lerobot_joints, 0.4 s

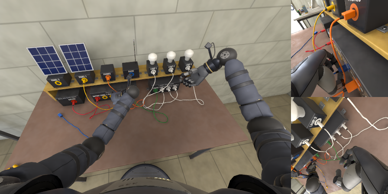R joints 44 37 -26 83 86 -95 97, 563 -182 232, -17 95 -26, 28 -20 -94, 7, tips 18 31 106, 18 63 108, 6 44 74, -10 41 66, -21 39 59. L joints 26 0 -30 77 -32 -101 122, 586 183 30, 40 5 -91, 7 -100 -2, 5, tips 17 -32 107, 18 -59 109, 7 -45 62, -10 -42 56, -22 -41 51. Torso joints 772. Base. Head 0 53. Camera 122 0 656, 61 0 -79, 0 -100 0
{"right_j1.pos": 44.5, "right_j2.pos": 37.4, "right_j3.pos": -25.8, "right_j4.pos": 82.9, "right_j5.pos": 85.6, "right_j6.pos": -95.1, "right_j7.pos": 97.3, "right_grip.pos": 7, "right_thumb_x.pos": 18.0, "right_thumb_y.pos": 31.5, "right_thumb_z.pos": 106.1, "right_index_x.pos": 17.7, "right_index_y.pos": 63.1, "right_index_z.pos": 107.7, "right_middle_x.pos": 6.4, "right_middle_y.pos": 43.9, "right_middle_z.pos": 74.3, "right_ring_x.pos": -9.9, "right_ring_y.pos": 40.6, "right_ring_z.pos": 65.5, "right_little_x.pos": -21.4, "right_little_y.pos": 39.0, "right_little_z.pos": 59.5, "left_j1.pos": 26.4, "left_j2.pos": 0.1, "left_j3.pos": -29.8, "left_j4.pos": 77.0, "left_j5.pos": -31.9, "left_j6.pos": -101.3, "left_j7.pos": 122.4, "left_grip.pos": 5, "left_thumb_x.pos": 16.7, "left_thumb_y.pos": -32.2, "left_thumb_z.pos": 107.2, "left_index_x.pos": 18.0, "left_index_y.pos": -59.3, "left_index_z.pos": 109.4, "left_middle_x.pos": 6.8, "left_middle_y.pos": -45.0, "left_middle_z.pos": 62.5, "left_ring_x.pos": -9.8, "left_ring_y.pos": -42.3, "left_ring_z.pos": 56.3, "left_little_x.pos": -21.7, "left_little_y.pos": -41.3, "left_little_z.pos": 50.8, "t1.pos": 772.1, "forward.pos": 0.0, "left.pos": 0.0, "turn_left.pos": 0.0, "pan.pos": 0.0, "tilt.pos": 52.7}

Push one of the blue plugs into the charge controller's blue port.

{"right_j1.pos": 45.0, "right_j2.pos": 36.9, "right_j3.pos": -26.1, "right_j4.pos": 81.6, "right_j5.pos": 85.3, "right_j6.pos": -95.1, "right_j7.pos": 96.7, "right_grip.pos": 8, "right_thumb_x.pos": 18.1, "right_thumb_y.pos": 31.4, "right_thumb_z.pos": 106.1, "right_index_x.pos": 17.9, "right_index_y.pos": 62.9, "right_index_z.pos": 108.4, "right_middle_x.pos": 6.3, "right_middle_y.pos": 44.1, "right_middle_z.pos": 74.5, "right_ring_x.pos": -9.9, "right_ring_y.pos": 40.6, "right_ring_z.pos": 65.7, "right_little_x.pos": -20.8, "right_little_y.pos": 39.2, "right_little_z.pos": 59.2, "left_j1.pos": 28.6, "left_j2.pos": -0.6, "left_j3.pos": -29.1, "left_j4.pos": 73.2, "left_j5.pos": -31.5, "left_j6.pos": -99.4, "left_j7.pos": 122.7, "left_grip.pos": 0, "left_thumb_x.pos": 20.4, "left_thumb_y.pos": -54.9, "left_thumb_z.pos": 92.9, "left_index_x.pos": 23.1, "left_index_y.pos": -36.9, "left_index_z.pos": 93.3, "left_middle_x.pos": 6.8, "left_middle_y.pos": -45.1, "left_middle_z.pos": 62.5, "left_ring_x.pos": -9.9, "left_ring_y.pos": -42.5, "left_ring_z.pos": 56.0, "left_little_x.pos": -21.4, "left_little_y.pos": -41.3, "left_little_z.pos": 50.8, "t1.pos": 772.0, "forward.pos": 0.1, "left.pos": 0.0, "turn_left.pos": 0.0, "pan.pos": 0.0, "tilt.pos": 52.7}
